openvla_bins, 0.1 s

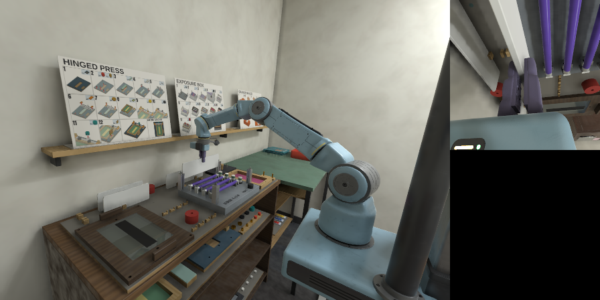R -118 52 1066, -6 97 22, 82 17 -54, 5. Base. Camera 1254, 6 -98 -21

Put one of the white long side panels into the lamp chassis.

128 134 129 128 128 128 0 128 128 128
